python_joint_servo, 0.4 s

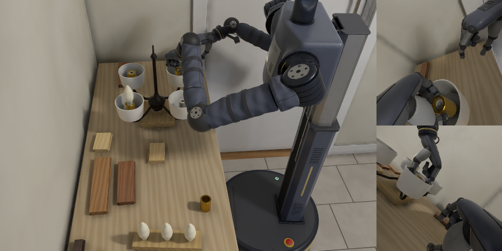R joints -29 24 35 131 79 -55 -40, 393 -324 962, 47 24 -85, 76 38 53, 32, tips 15 14 124, 15 79 126, 6 44 74, -10 40 66, -21 39 60. L joints 62 1 -69 97 45 -78 28, 455 -170 998, 0 0 -100, -57 82 0, 17, tips 12 -25 124, 16 -68 125, 6 -45 69, -10 -42 61, -22 -41 56. Torso joints 737. Base. Camera 389 1093 1894, 2 -72 -69, -100 -3 0
right.servo_j([-0.506, 0.414, 0.615, 2.285, 1.371, -0.962, -0.702])
right.gripper.move(0.032)
right.move_thumb(0.015, 0.014, 0.124)
right.move_index(0.015, 0.079, 0.126)
right.move_middle(0.006, 0.044, 0.074)
right.move_ring(-0.010, 0.040, 0.066)
right.move_little(-0.021, 0.039, 0.060)
left.servo_j([1.079, 0.026, -1.200, 1.696, 0.782, -1.369, 0.486])
left.gripper.move(0.017)
left.move_thumb(0.012, -0.025, 0.124)
left.move_index(0.016, -0.068, 0.125)
left.move_middle(0.006, -0.045, 0.069)
left.move_ring(-0.010, -0.042, 0.061)
left.move_little(-0.022, -0.041, 0.056)
torso.move(0.737)
base.move(0.000, 0.000, 0.000)

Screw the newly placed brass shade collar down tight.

right.servo_j([-0.505, 0.415, 0.615, 2.285, 1.370, -0.962, -0.701])
right.move_index(0.015, 0.079, 0.125)
right.move_middle(0.006, 0.044, 0.075)
right.move_little(-0.021, 0.040, 0.060)
left.servo_j([1.079, 0.026, -1.200, 1.695, 0.783, -1.369, 0.485])
left.gripper.move(0.000)
left.move_thumb(0.009, -0.047, 0.119)
left.move_index(0.021, -0.047, 0.119)
left.move_ring(-0.010, -0.042, 0.060)
left.move_little(-0.021, -0.041, 0.056)
